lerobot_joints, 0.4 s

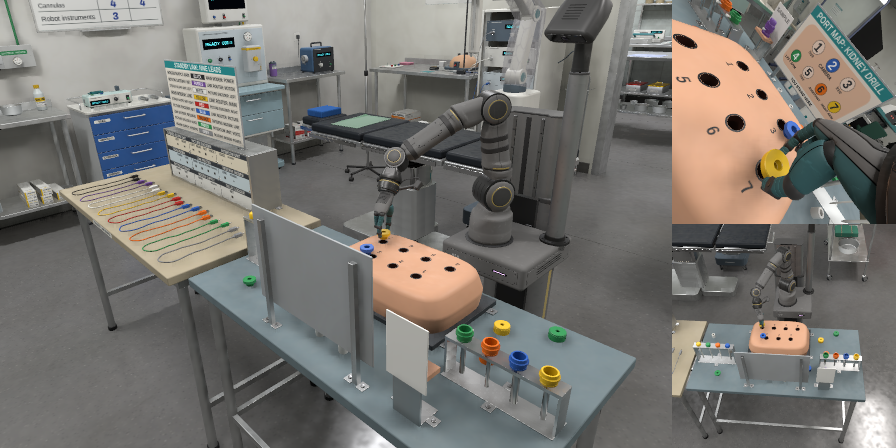R joints 31 -2 -5 124 45 41 -82, 407 -142 148, 0 0 -100, 97 25 0, 22, tips 13 15 104, 13 61 105, 5 38 53. Torso joints 471. Base. Camera 1370 760 757, -60 -69 -40, -74 67 -4
{"j1.pos": 30.9, "j2.pos": -1.6, "j3.pos": -5.3, "j4.pos": 124.3, "j5.pos": 45.0, "j6.pos": 41.3, "j7.pos": -81.5, "grip.pos": 28, "thumb_x.pos": 12.8, "thumb_y.pos": 14.6, "thumb_z.pos": 104.4, "index_x.pos": 13.0, "index_y.pos": 61.0, "index_z.pos": 105.4, "middle_x.pos": 5.3, "middle_y.pos": 37.7, "middle_z.pos": 52.9, "t1.pos": 471.3, "forward.pos": 0.0, "left.pos": 0.0, "turn_left.pos": 0.0}

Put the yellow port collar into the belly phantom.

{"j1.pos": 30.8, "j2.pos": -1.0, "j3.pos": -5.2, "j4.pos": 124.3, "j5.pos": 45.5, "j6.pos": 40.8, "j7.pos": -81.9, "grip.pos": 9, "thumb_x.pos": 13.0, "thumb_y.pos": 25.9, "thumb_z.pos": 102.4, "index_x.pos": 14.6, "index_y.pos": 50.7, "index_z.pos": 102.6, "middle_x.pos": 5.3, "middle_y.pos": 37.8, "middle_z.pos": 52.9, "t1.pos": 471.3, "forward.pos": 0.0, "left.pos": 0.0, "turn_left.pos": 0.0}
